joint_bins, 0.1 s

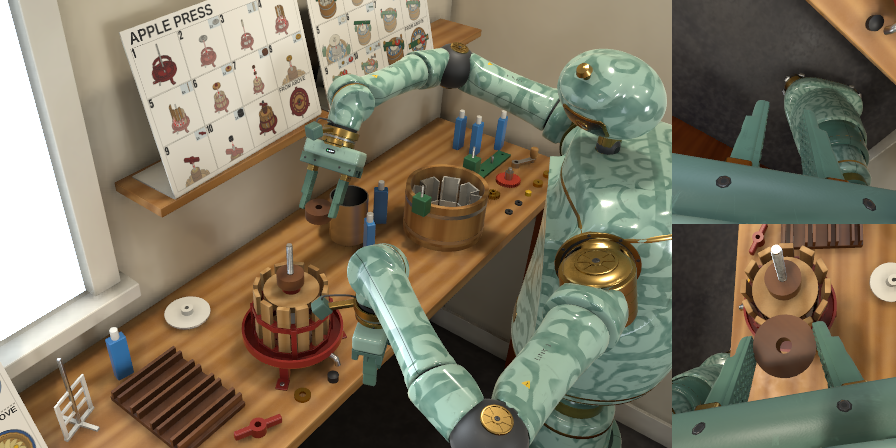R joints 111 19 -95 82 -86 68 -38, 543 41 289, 14 55 -82, 98 -20 4, 50. L joints 81 71 -69 127 -132 122 13, 374 311 181, 1 0 -100, 0 -100 0, 28. Torso joints 350. Base. Camera 225 1094 1057, 21 -78 -59, -96 -26 1

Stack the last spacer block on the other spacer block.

127 119 131 116 132 131 121 92 128 128 128 128 128 128 128 65 128 128 128 128
